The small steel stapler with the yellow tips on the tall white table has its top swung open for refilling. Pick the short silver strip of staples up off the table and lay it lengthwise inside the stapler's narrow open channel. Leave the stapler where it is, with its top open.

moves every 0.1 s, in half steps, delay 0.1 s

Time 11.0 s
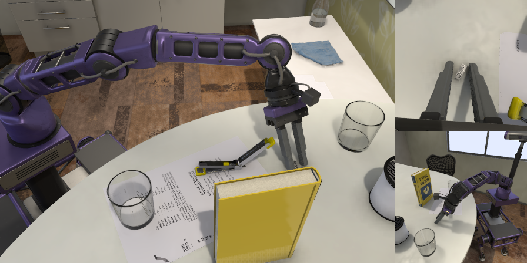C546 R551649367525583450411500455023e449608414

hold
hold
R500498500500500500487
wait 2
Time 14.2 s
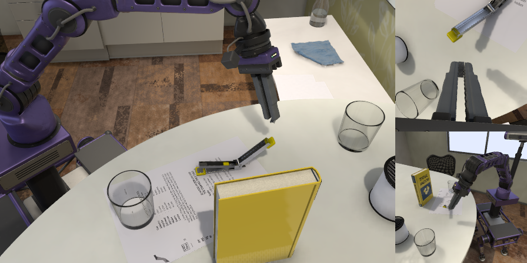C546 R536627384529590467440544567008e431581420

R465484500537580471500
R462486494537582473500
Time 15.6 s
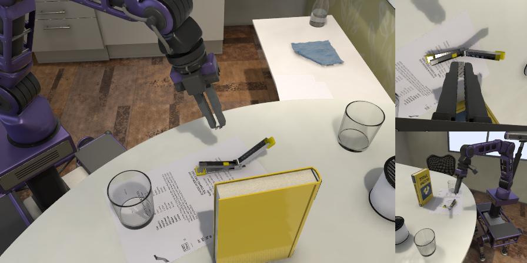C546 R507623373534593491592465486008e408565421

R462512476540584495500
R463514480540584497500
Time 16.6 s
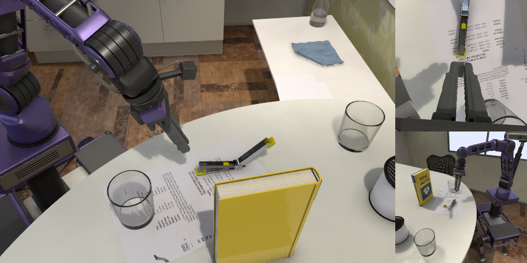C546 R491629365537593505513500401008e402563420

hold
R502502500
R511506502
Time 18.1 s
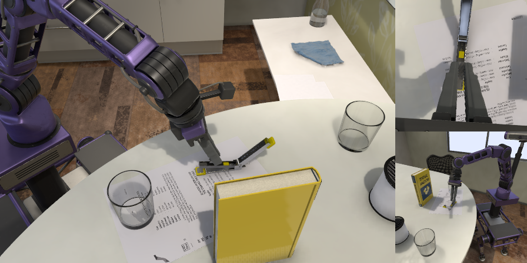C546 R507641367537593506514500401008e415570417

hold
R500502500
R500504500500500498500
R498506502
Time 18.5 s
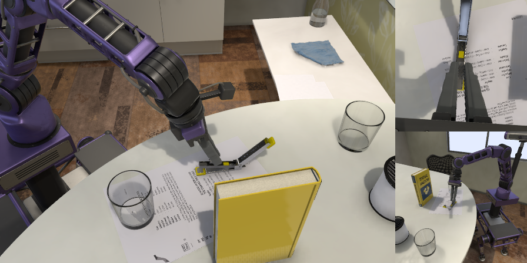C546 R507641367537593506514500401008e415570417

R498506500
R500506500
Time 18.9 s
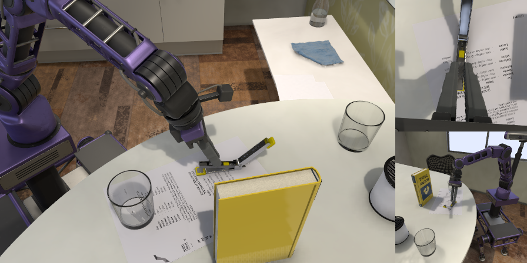C546 R507643367538592505514500401008e415570417

R500504498
R502504502
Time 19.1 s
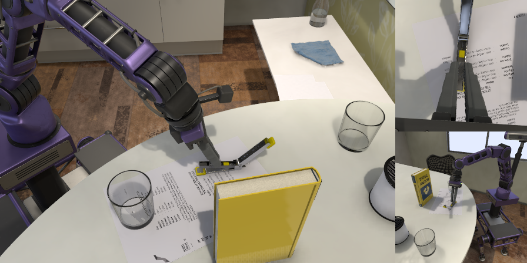C546 R507643366538592505514500401008e415570416

hold
R500504500
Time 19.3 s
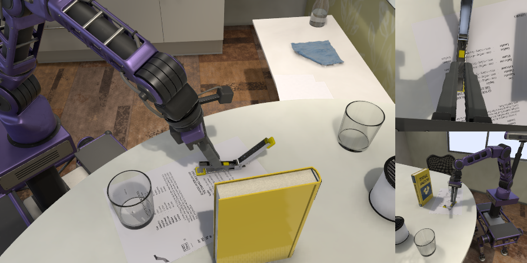C546 R507644367538592505514500401008e415570416

R500500500
hold
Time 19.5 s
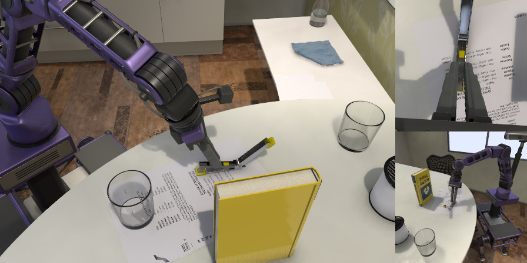C546 R507644367538592505514500401008e415570416

hold
hold
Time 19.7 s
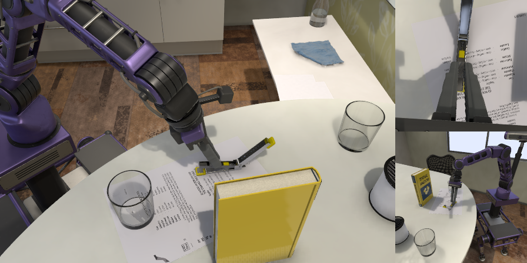C546 R507644367538592505514500401008e415570416

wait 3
R500498500
hold
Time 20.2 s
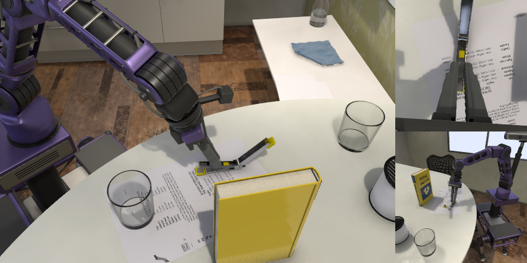C546 R507644367538592505514500401008e415570416

hold
hold
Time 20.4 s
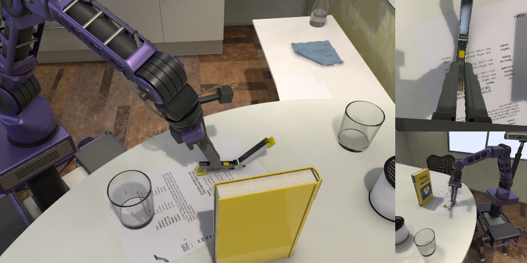C546 R507644367538592505514500401008e415570416

R500500500500500500518
hold
hold
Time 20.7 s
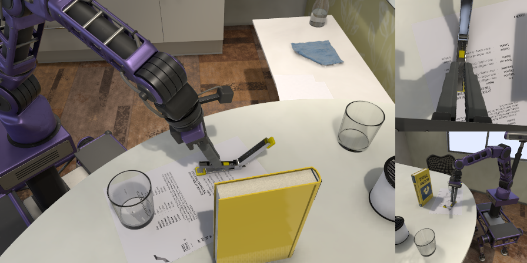C546 R507644367538592505514500401014e415570416

hold
R500496500
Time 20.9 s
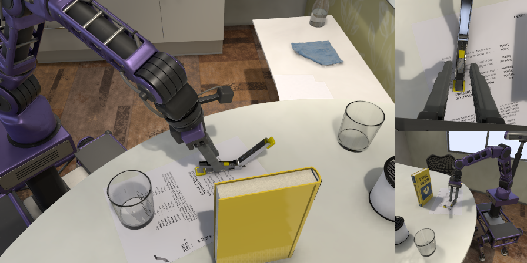C546 R507644367538592505514500401026e415570416

R500492500
R498480500
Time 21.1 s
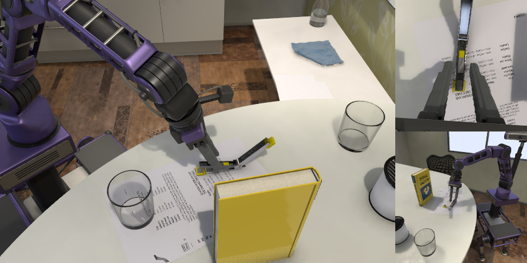C546 R507643367538593505514500401026e415570416

R494466499
R489456498
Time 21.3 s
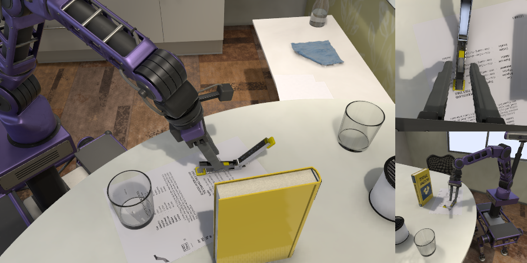C546 R507641367538592505514500401026e414569416

R487452499
R489454498
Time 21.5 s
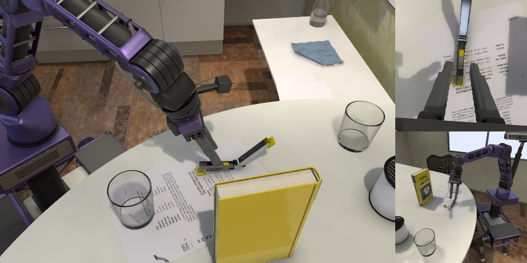C546 R506637367538592505514500401026e413569417

R491464498
R496480499
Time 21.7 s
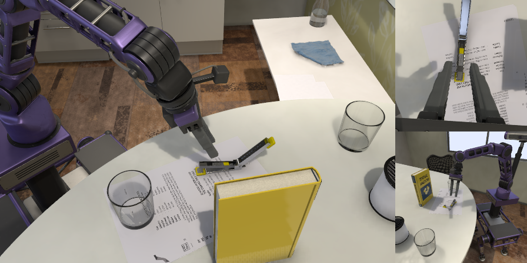C546 R505631366538592505514500401026e412568417

R498492500
hold
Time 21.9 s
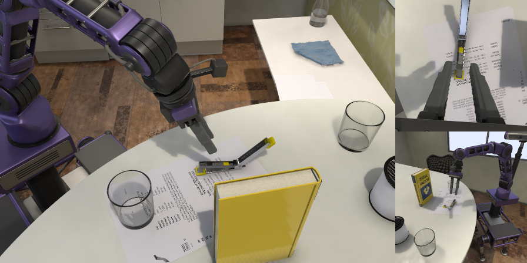C546 R504629366538592505514500401026e411568417

hold
hold
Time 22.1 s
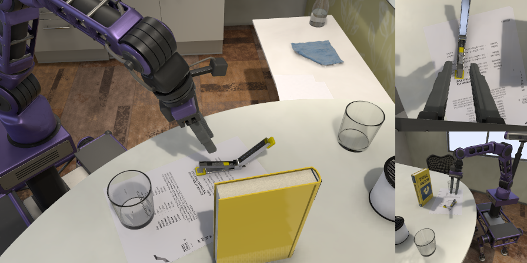C546 R504628366538592505514500401026e411567417

hold
hold
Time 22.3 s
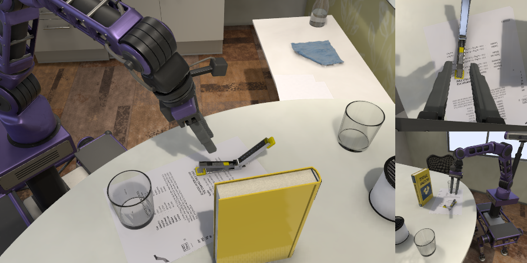C546 R504628366538592505514500401026e411567417

hold
hold
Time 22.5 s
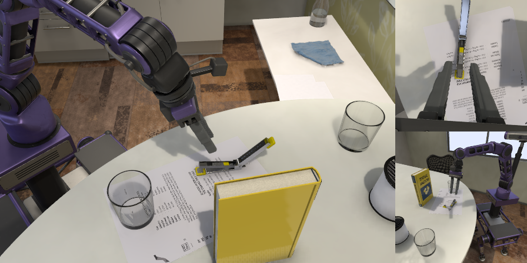C546 R504628366538592505514500401026e411567417

hold
hold
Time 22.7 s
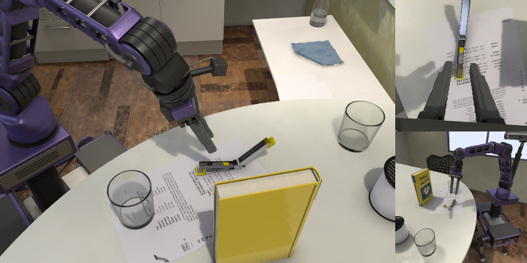C546 R504628366538592505514500401026e411567417

done
